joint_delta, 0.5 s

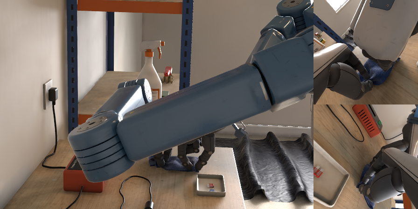R joints 96 13 -120 121 34 -70 78, 579 80 21, 25 -26 -93, 72 69 0, 0, tips 22 56 175, 23 80 176, 10 64 89, -14 61 79, -31 59 72. L joints 52 49 -63 107 81 -55 -23, 668 130 22, 2 -7 -100, -34 94 -7, 0, tips 22 -54 174, 23 -78 176, 9 -63 90, -14 -59 80, -31 -59 73. Torso joints 418. Camera -475 1171 589, 73 -64 -24, -66 -75 3

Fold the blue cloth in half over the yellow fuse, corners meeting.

R506506503504507503493500t500511496i501491497m500500500r499500500l501500500 L504496500498500495503500t500490497i501509497m500499499r500499499l500500499
